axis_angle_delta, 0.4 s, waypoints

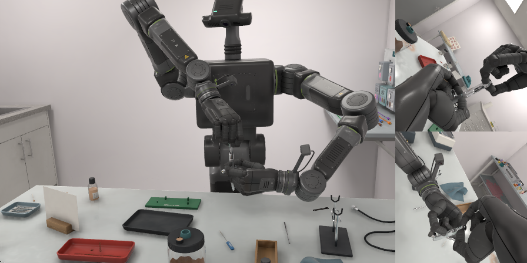R 446 -34 221, 3 4 -100, 82 56 5, 1, tips 17 35 106, 19 56 108, 6 45 63, -10 42 56, -22 42 51. L 436 -39 176, -65 -73 21, -75 67 2, 0, tips 18 -36 106, 19 -55 108, 7 -45 62, -11 -43 55, -23 -42 51. Base. Camera 1378 -71 502, -97 -5 -24, -4 100 -4

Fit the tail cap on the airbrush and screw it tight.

right position: 0.0 -0.2 0.0; rotation: -0.01 0.01 -1.00 28.2; gripper: 0.0; thumb: 0.1 0.7 -0.3; index: 0.1 -0.6 -0.4; middle: 0.0 0.0 0.0; ring: 0.0 0.0 0.0; little: 0.1 -0.1 0.1
left position: 0.0 -0.2 0.0; rotation: 0.95 0.15 0.28 0.1; thumb: 0.3 -1.9 -1.0; index: 0.5 2.0 -1.8; middle: 0.0 0.0 -0.1; ring: 0.1 0.0 0.0; little: 0.1 0.0 -0.1
base: 0.0 0.0 0.1
